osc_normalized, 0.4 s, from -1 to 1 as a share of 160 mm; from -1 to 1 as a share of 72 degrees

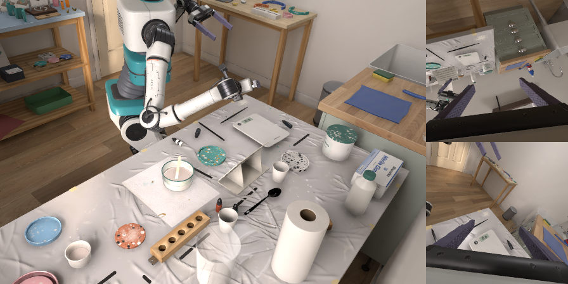R 365 -368 220, 58 68 -44, 80 -39 45, 128. L 424 45 313, 55 -75 -37, 83 54 14, 128. Base. Camera -243 -1517 903, 32 74 -60, 94 -34 8

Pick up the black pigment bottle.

[0.403, 0.028, -0.187, -0.241, 0.065, 0.016, -0.11, 0.000, 0.000, 0.000, 0.000, 0.000, 0.000, -1.00, 0.000, 0.000, 0.000]
